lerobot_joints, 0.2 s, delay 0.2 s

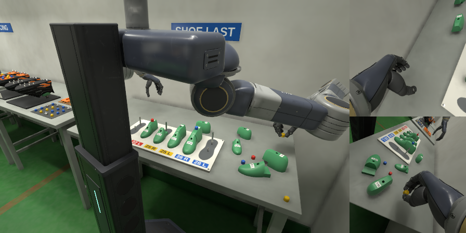R joints 50 80 -83 48 113 -98 -105, 514 -339 119, 1 -1 -100, -25 97 -1, 9, tips 15 36 124, 22 60 125, 4 59 125, -12 55 122, -28 57 109. L joints 97 86 -93 107 93 -51 -13, 421 381 155, 0 0 -100, -94 34 0, 60, tips 15 -9 125, 21 -84 125, 4 -84 125, -12 -85 122, -28 -87 109. Torso joints 592. Base. Camera -311 -438 545, 67 59 -45, 66 -75 0
{"right_j1.pos": 50.5, "right_j2.pos": 79.6, "right_j3.pos": -83.4, "right_j4.pos": 48.5, "right_j5.pos": 113.0, "right_j6.pos": -97.9, "right_j7.pos": -105.3, "right_grip.pos": 9, "right_thumb_x.pos": 15.1, "right_thumb_y.pos": 35.8, "right_thumb_z.pos": 123.9, "right_index_x.pos": 21.7, "right_index_y.pos": 60.1, "right_index_z.pos": 125.1, "right_middle_x.pos": 4.4, "right_middle_y.pos": 59.2, "right_middle_z.pos": 125.3, "right_ring_x.pos": -12.5, "right_ring_y.pos": 54.5, "right_ring_z.pos": 121.6, "right_little_x.pos": -27.6, "right_little_y.pos": 56.5, "right_little_z.pos": 109.1, "left_j1.pos": 96.7, "left_j2.pos": 86.2, "left_j3.pos": -93.4, "left_j4.pos": 106.5, "left_j5.pos": 92.9, "left_j6.pos": -51.5, "left_j7.pos": -12.8, "left_grip.pos": 63, "left_thumb_x.pos": 15.1, "left_thumb_y.pos": -9.2, "left_thumb_z.pos": 124.5, "left_index_x.pos": 21.3, "left_index_y.pos": -84.5, "left_index_z.pos": 125.3, "left_middle_x.pos": 3.8, "left_middle_y.pos": -84.3, "left_middle_z.pos": 125.4, "left_ring_x.pos": -12.5, "left_ring_y.pos": -84.9, "left_ring_z.pos": 121.6, "left_little_x.pos": -27.6, "left_little_y.pos": -87.3, "left_little_z.pos": 109.1, "t1.pos": 591.5, "forward.pos": 0.0, "left.pos": 0.0, "turn_left.pos": 0.0}

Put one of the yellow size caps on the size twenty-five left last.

{"right_j1.pos": 54.5, "right_j2.pos": 77.4, "right_j3.pos": -84.6, "right_j4.pos": 75.9, "right_j5.pos": 113.0, "right_j6.pos": -87.9, "right_j7.pos": -84.2, "right_grip.pos": 0, "right_thumb_x.pos": 17.1, "right_thumb_y.pos": 47.8, "right_thumb_z.pos": 119.9, "right_index_x.pos": 20.9, "right_index_y.pos": 52.2, "right_index_z.pos": 122.4, "right_middle_x.pos": 4.7, "right_middle_y.pos": 55.0, "right_middle_z.pos": 123.7, "right_ring_x.pos": -12.5, "right_ring_y.pos": 54.9, "right_ring_z.pos": 121.7, "right_little_x.pos": -27.5, "right_little_y.pos": 56.7, "right_little_z.pos": 109.2, "left_j1.pos": 96.7, "left_j2.pos": 86.2, "left_j3.pos": -93.3, "left_j4.pos": 106.5, "left_j5.pos": 93.0, "left_j6.pos": -51.5, "left_j7.pos": -12.8, "left_grip.pos": 63, "left_thumb_x.pos": 15.2, "left_thumb_y.pos": -8.6, "left_thumb_z.pos": 124.6, "left_index_x.pos": 21.3, "left_index_y.pos": -84.7, "left_index_z.pos": 125.3, "left_middle_x.pos": 3.8, "left_middle_y.pos": -84.5, "left_middle_z.pos": 125.4, "left_ring_x.pos": -12.5, "left_ring_y.pos": -85.2, "left_ring_z.pos": 121.6, "left_little_x.pos": -27.3, "left_little_y.pos": -86.7, "left_little_z.pos": 108.8, "t1.pos": 591.1, "forward.pos": 0.1, "left.pos": 0.1, "turn_left.pos": 0.0}
